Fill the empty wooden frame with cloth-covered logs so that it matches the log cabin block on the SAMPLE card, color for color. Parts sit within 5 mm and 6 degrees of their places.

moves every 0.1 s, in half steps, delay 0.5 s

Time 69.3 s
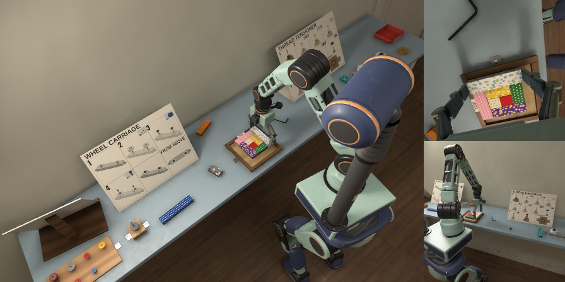C552 R522795485499600500560500420126e548657436

hold
hold
hold
R500488500
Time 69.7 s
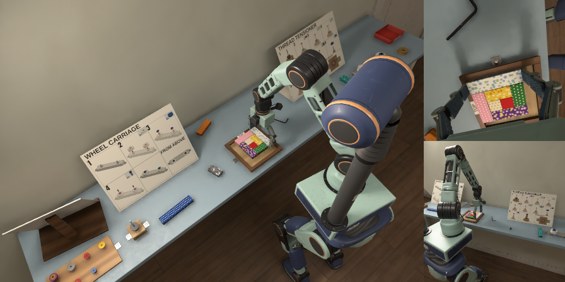C552 R522796486499600500561500420129e547658437

R504474502
R513454510
R527444519
R554454538
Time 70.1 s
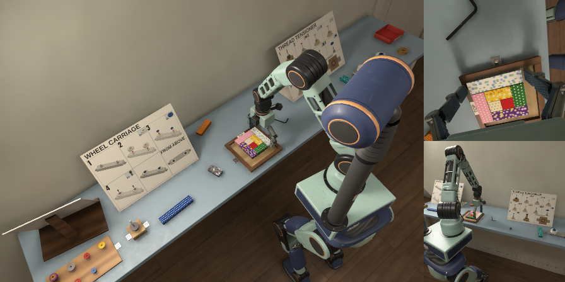C552 R522796486499600500561500420137e547658437

R582470556
R597484564
R602492568499500498500e524504535
R602498568
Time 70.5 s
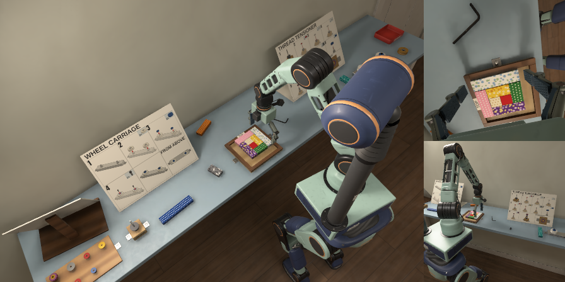C552 R524789487499600500561501420137e550655435

R601498569
R602498568502498499500
R600500568
R601500569
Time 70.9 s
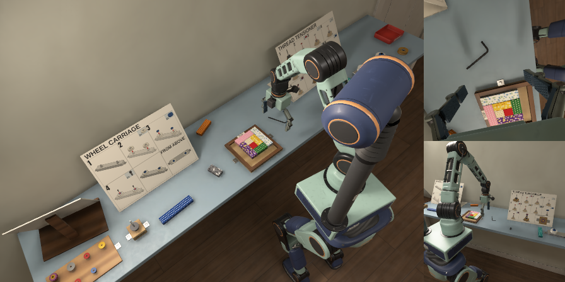C552 R545783501499600499561500421137e560653440

R600500568
R601500566
R602500568500500497500
R601498569
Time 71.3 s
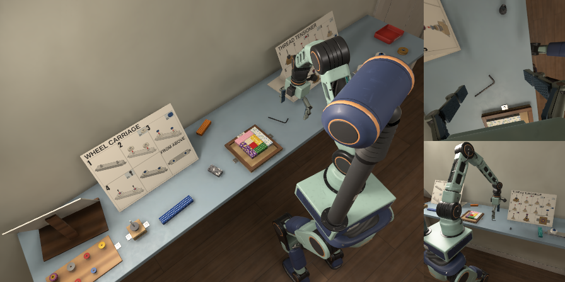C552 R567782516499600500562500421137e567655450

R600498568
R600500568
R600500568
R600500568502498499500
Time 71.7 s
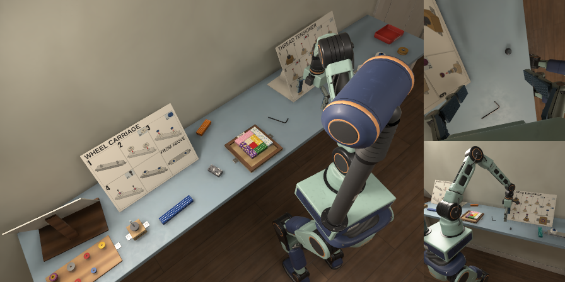C552 R587782529499600499562500421137e573659459

R601500566
R602504568
R598508566503500500500
R587516559
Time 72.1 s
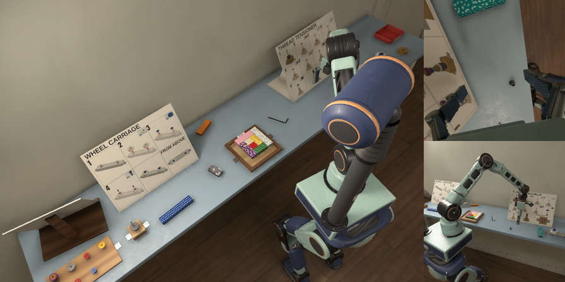C552 R609782544500600499562499421137e582668471

R571524550
R550530537
R529534522
R512524511
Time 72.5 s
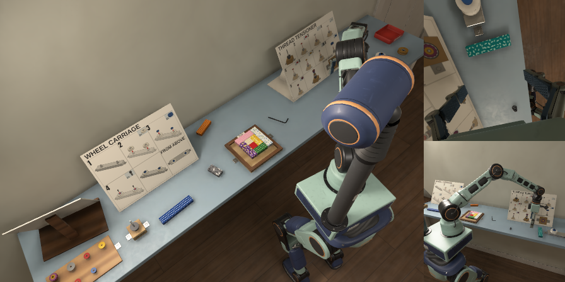C552 R635782560500600499563499422137e600686485

R504512505
hold
R500502500
hold
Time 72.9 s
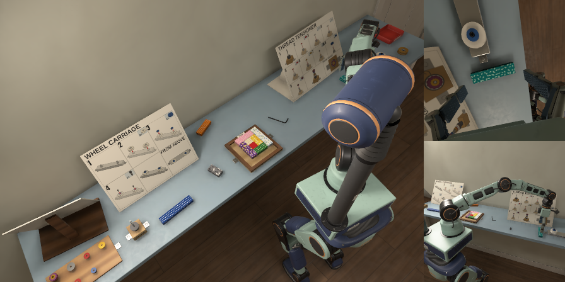C552 R646788568500600499563499422137e609700490

hold
hold
R498506501
R498516501
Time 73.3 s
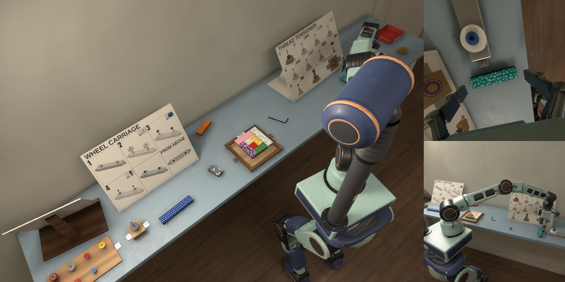C552 R647790568500600500563500422137e611703490

R497526500
R497530500
R498526501
R501518502
R500508500
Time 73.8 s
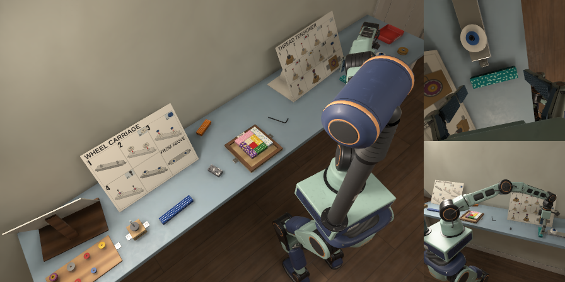C552 R647791569500600500563500422137e611704491

R500504500
hold
R500500500500500500483
hold
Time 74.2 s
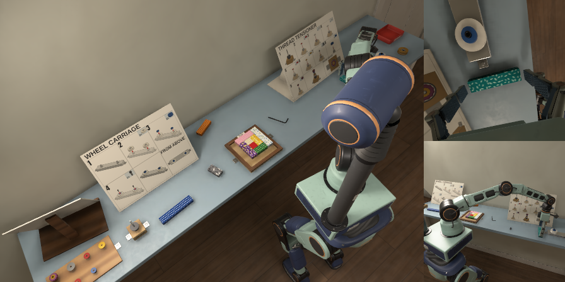C552 R646797569500600500563500422137e611707492

hold
hold
hold
hold
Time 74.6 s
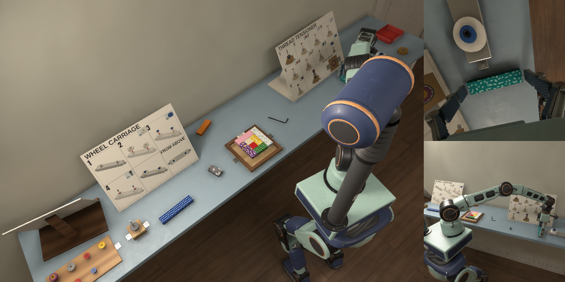C552 R647798569500600500563500422137e611707492

R500490500500500500504
R499476498
R495454494500498500500
R487436488500494500500
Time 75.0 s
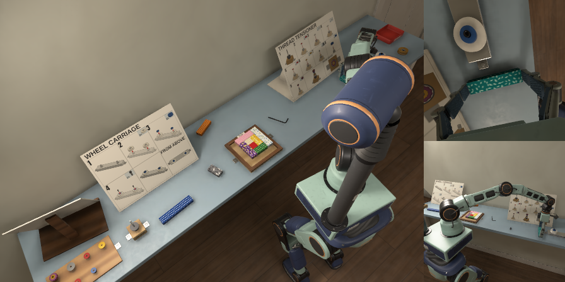C552 R646797569500600500563500422126e611707492

R465434472498488501500
R443444451498480501500
R426462435499474498500e433400455
R418476425499470498500
R413488422497468500500
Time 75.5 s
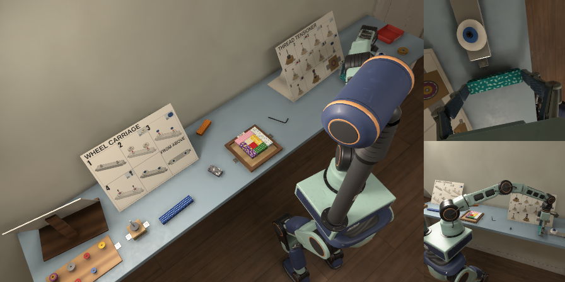C552 R646792568500600500563500423126e610703491

R414494421496468501500
R414498421497468500500
R413500422497468500500
R413500422497470500500
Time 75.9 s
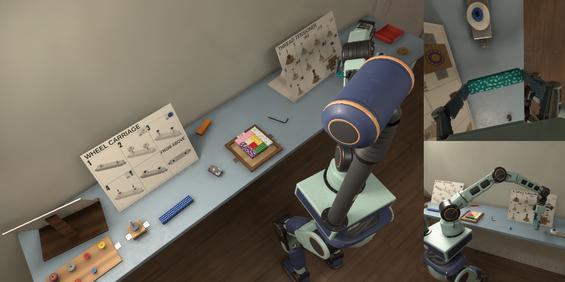C552 R635781559500600501574501432126e600683483

R414500424497470500500
R414498424498468501500
R413498422498468501500
R414498424498470501500
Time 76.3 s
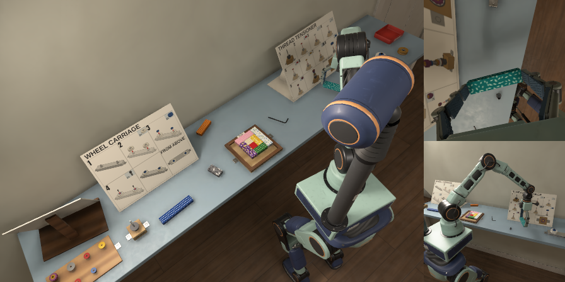C552 R613779539500600501589500455126e587663466

R411500423497468500500
R413500422497468500500
R414498424498470501500
R414498424498470501500
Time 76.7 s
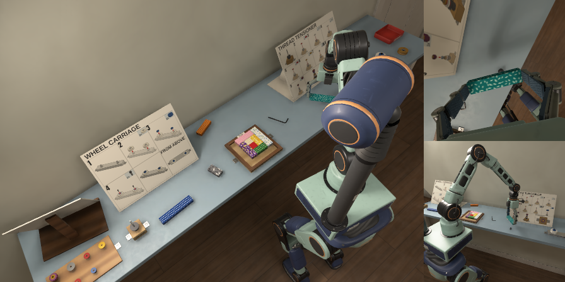C552 R594779522501600501597500478126e581654453

R414500424498468501500
R414500424498468501500
R413500422498468501500
R413500422498468501500
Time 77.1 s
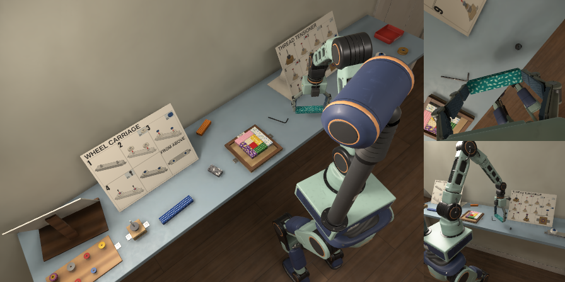C552 R574779505501600501600499502126e578648441

R414502424498470501500
R415506425498470501500
R418512425497470503500
R429522435497474503500
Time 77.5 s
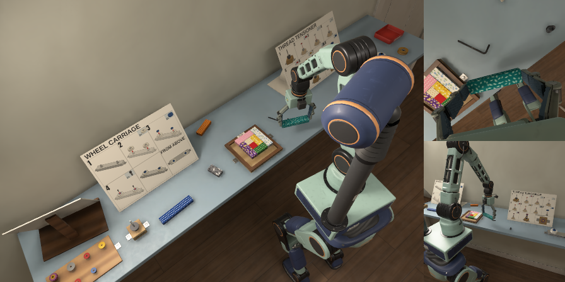C552 R555779488501600501597499526126e576645431

R443528449498480501500
R463534466498486501500
R479534481
R492524494498498501500
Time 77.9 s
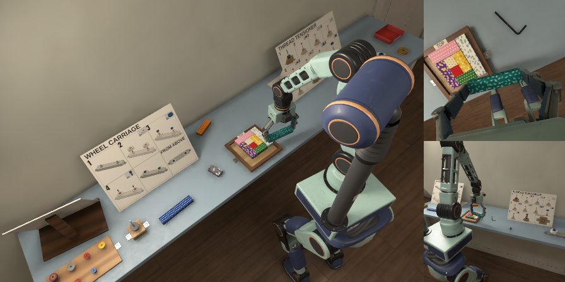C552 R536780471501600501587499548126e572645427

R497510500
hold
R501502502
hold
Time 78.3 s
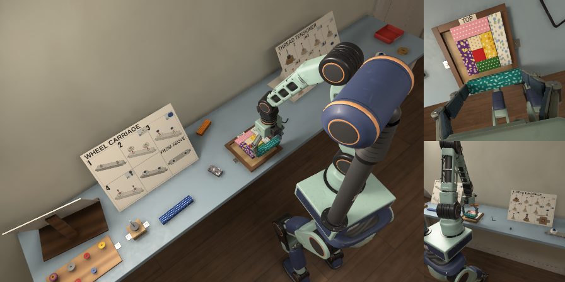C552 R526786462501600500580499559126e566647428

R500500500
hold
hold
hold
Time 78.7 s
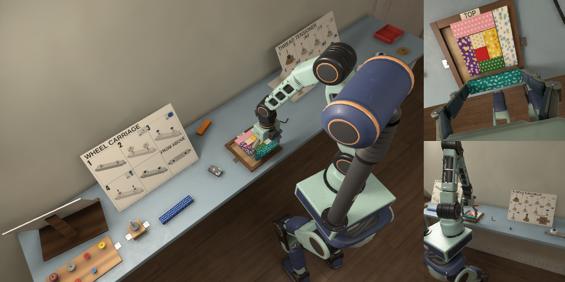C552 R524789461500600500580500560126e564648430

R501504502
R501510502
R501512502
R500512500
R500510500
R497508503
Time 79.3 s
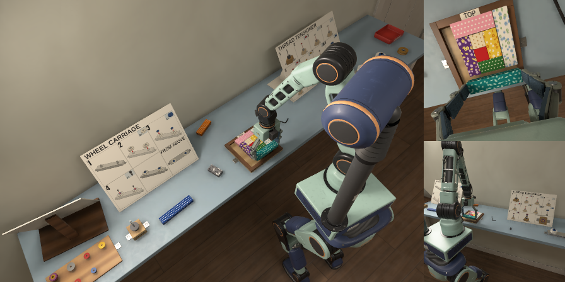C552 R525790461500600500580500560126e563648430

R495506507
R495506507
R498508504
R498510501
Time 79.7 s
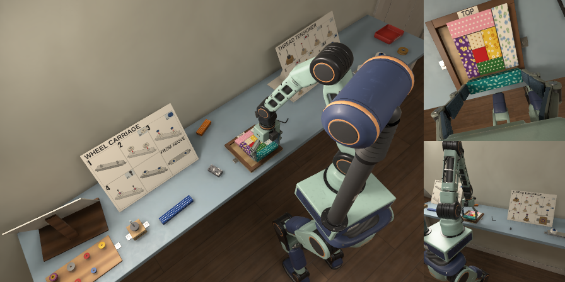C552 R525792462500600500580500560126e562649432

R500510500
R502510499
R503508500500498500500
R503506500500498500510
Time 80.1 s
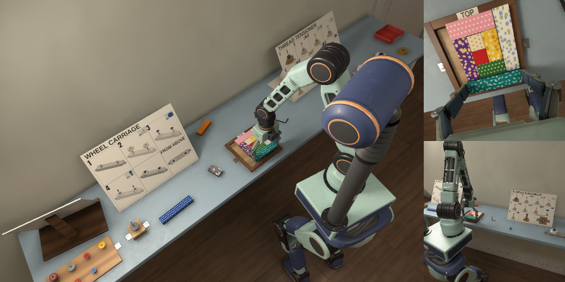C552 R524794463501600499580500560126e560650433

hold
hold
hold
hold
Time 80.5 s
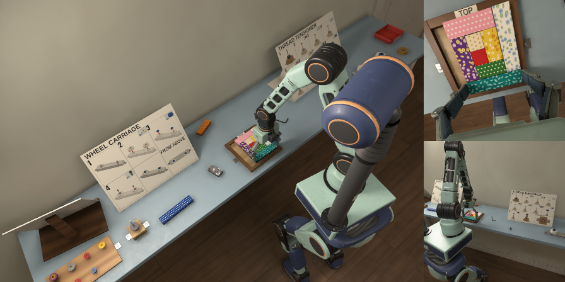C552 R524796463500600500580500560126e559651434

hold
R500490500
R500476500500500500460
R496456498500498500460
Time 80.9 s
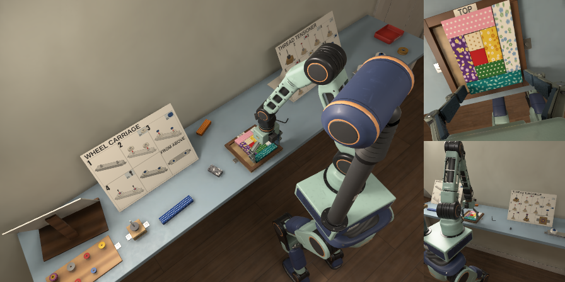C552 R524796463500600500579500561137e559651435

R489440493500496500460
R470436481500486500460
R449442465500476500460
R426460450502466499460
R413478441499460498462
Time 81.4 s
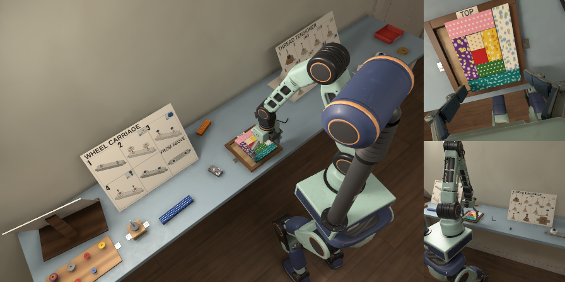C552 R524791462500600500579500561128e562649431

R404492437499456498500
R404498437500454500500
R405498434498454501500
R405498434498456501500
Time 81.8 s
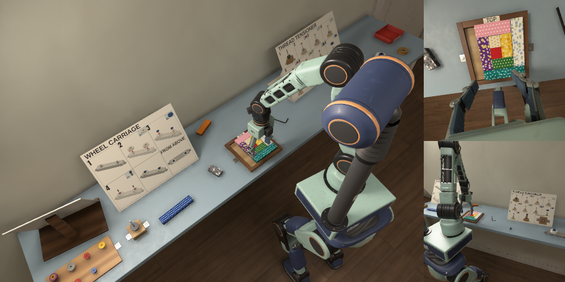C552 R516779457500600500571500571080e567646425

R407500437498456501500
R407500437500456503500
R406498436500456503500
R406498436498456501500
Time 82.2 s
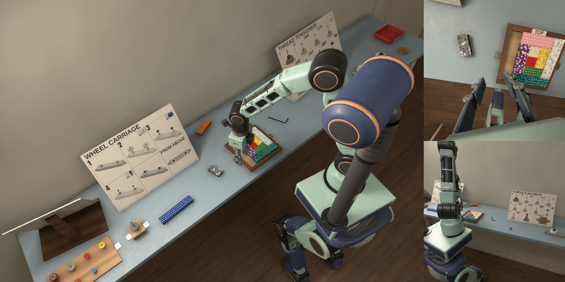C552 R492777442501600500539499592050e555650425

R406500436498456501500
R407500437500456503500
R406498436500456503500
R407500437500456503500
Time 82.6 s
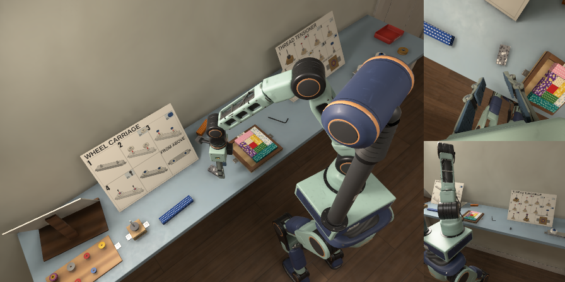C552 R472777428501600501506499600050e543657424

R408504439500456503500
R410508440500458503500
R423518450498466501500
R439526460500472503500
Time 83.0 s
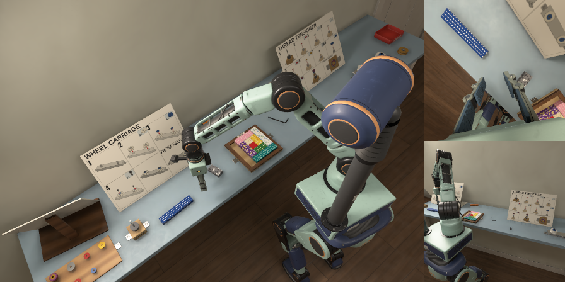C552 R453776415501600500475500597050e532665423

R458530473500480503500
R477530485500490503500
R490522495
R497512500
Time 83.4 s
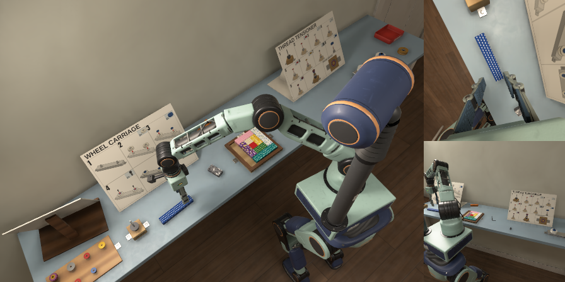C552 R432778401501600500444501583050e514685416

hold
R500500503500500500500
hold
hold
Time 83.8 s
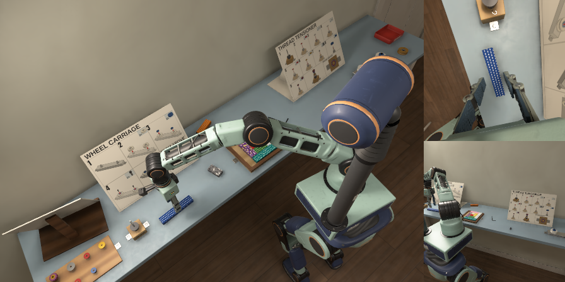C552 R426784397500600500435500576050e509694413

R502508499
R503518500
R504530502
R504534502
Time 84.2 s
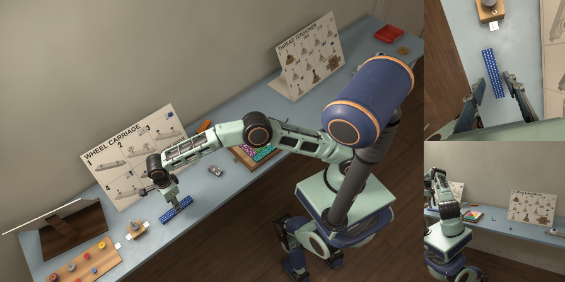C552 R425784397500600500435500576050e509694413

R503530500
R500522500
R500512500
R500504500
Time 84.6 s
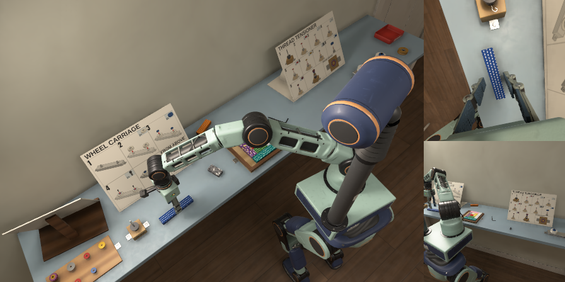C552 R426787397500600500436500576050e509694413

hold
R500500500500500500474
hold
hold
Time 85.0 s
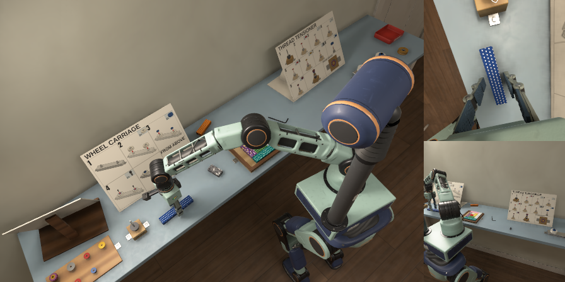C552 R426793397500600500436500576050e508697414

hold
hold
hold
hold
hold
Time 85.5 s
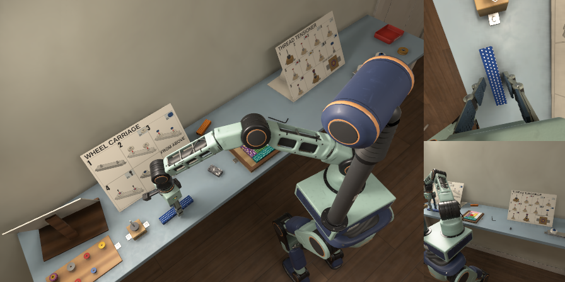C552 R426793397500600500436500576038e508697414

R500490500500500500504
R500476500
R501454502500502500500
R506438508500506500500
R524432522500516500500
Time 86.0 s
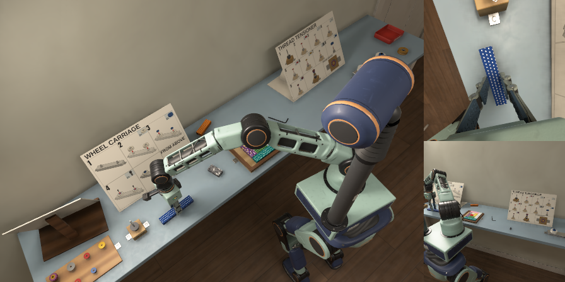C552 R426793397500600500436500576030e508697414

R541438536500526500500
R560456554500538500500
R570478567500546497500
R577492571500550497500
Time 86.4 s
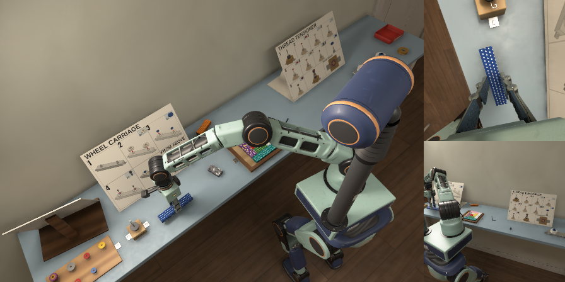C552 R427784398500600500437500578030e510692414

R578498573499550498500
R577498571499550498500
R577498571500550497500
R577500571500550497500
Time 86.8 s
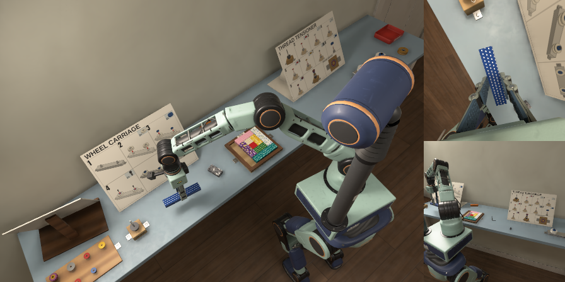C552 R439775409499600500460499592030e521675420

R577500571500550497500
R577498571500550497500
R579498572502550499500
R579500572500550500500
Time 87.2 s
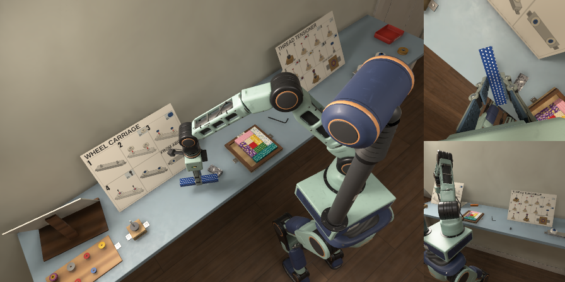C552 R456774425499600500499500600030e534663425

R577500571500550500500
R575504570500550497500
R573510567500548497500
R563522559500540497500
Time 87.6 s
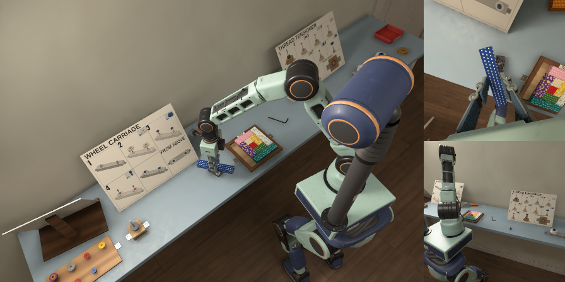C552 R474774440500600500537500593030e545656427

R549534545500530500500
R531538527502520499500
R514534514502510499500
R504524505
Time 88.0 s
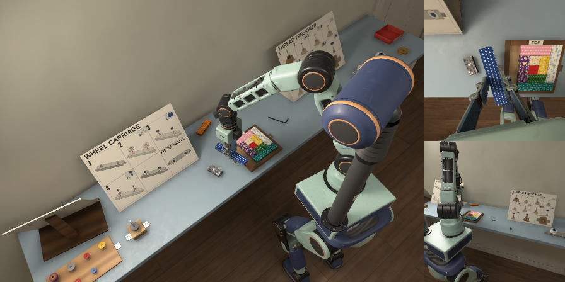C552 R488775454500600500565500576030e552652428

R501512502
hold
hold
R500500500
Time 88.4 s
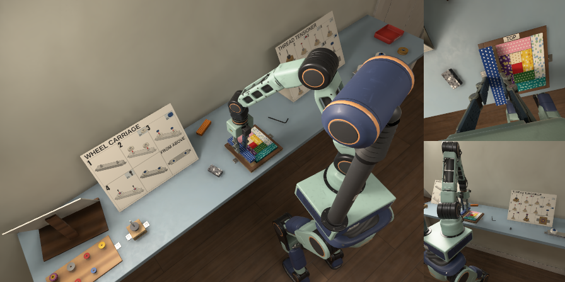C552 R498783462500600500580500560030e553653432

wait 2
R500502500
R502508499
R500510497498502501500
R500510497
R503510500
R504510502
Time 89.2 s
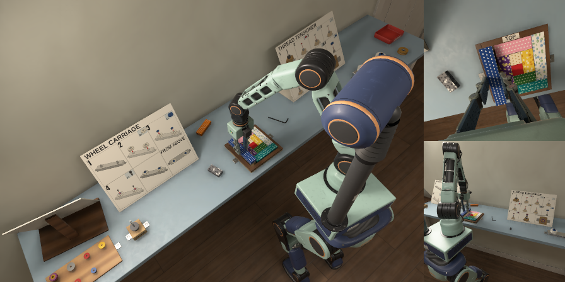C552 R498785462500600500580500560030e552654432

R507506505
R507506505499500498500
R504506505496498495500
R500506503493498495500
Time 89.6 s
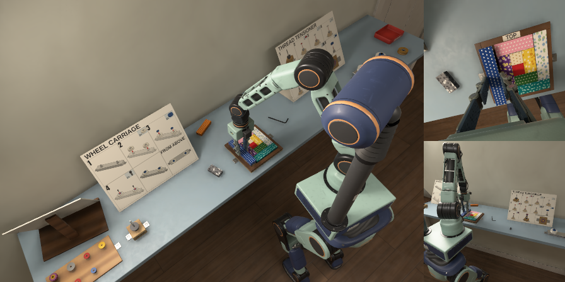C552 R498787462500600500580500560030e551654433

R498506504
R497502505500500500500
R498502501505500503500
R500504500507500505500
